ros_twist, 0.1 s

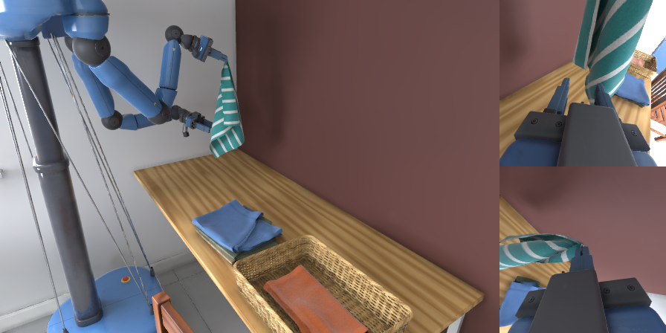R 612 -87 653, 88 -20 -42, 37 -26 89, 2. L 595 57 303, 53 -81 -25, -84 -54 0, 49. Base. Camera -50 -1488 805, 45 80 -39, 87 -49 0

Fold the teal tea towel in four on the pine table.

right_twist: {linear: {x: -0.010, y: 0.001, z: -0.004}, angular: {x: -0.01, y: 0.01, z: -0.06}}
right_gripper: {position: 0.000}
left_twist: {linear: {x: 0.038, y: -0.038, z: 0.007}, angular: {x: -0.10, y: -0.13, z: -0.01}}
left_gripper: {position: 0.049}
cmd_vel: {linear: {x: 0.000, y: 0.000}, angular: {z: 0.00}}
